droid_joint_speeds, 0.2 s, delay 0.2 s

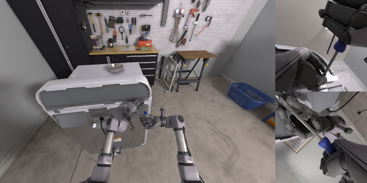R joints 35 2 75 117 -93 103, 550 -26 956, -20 47 86, -4 87 -49, 0, tips 17 62 108, 21 40 65, 5 38 66, -11 35 65, -26 32 57. L joints 34 -8 68 121 -45 -110, 697 -33 903, 70 -71 -4, -3 3 -100, 6, tips 15 -37 124, 22 -62 125, 5 -56 125, -11 -37 59, -27 -36 54. Torso joints 262. Base. Head 0 40. Camera 243 0 1385, 76 0 -64, 0 -100 0

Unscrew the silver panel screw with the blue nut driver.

[0.25, -0.41, 0.37, -1.66, -0.98, 0.34, 1.00, 0.000, 0.000, 0.000, 0.000, 0.000, 0.000, 0.000, -0.004, -0.013, 0.000, 0.000, 0.000, 0.000, 0.000, 0.000, -0.01, 0.01, 0.02, -0.01, 0.00, 0.02, 1.00, 0.000, 0.000, 0.000, 0.000, 0.000, 0.000, 0.000, 0.000, 0.000, 0.000, 0.000, 0.000, 0.000, 0.000, 0.000, 0.000, 0.000, 0.000, 0.00, 0.00, 0.00]
